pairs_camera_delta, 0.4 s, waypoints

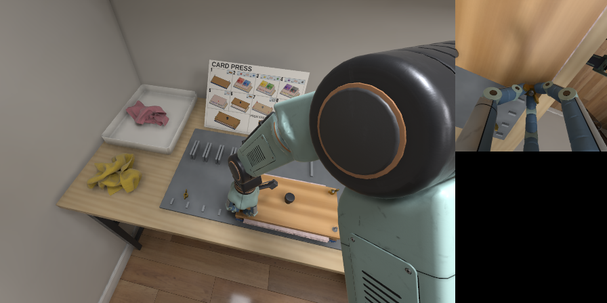R 47 185 693, 0 62 79, -26 76 -60, 11, tips 0 -14 145, 13 7 145, -10 6 145. Base. Camera 738, 0 -61 -79

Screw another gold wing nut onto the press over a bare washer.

position x=+1 y=+2 z=+1 rotation rx=-0.4 ry=+31.3 rz=+39.8 grip=-11 thumb thumb_x=+0 thumb_y=+11 thumb_z=-5 index index_x=-14 index_y=-10 index_z=-8 middle middle_x=+10 middle_y=-6 middle_z=-7 | base forward=+0 left=+0 turn_left=+0.0
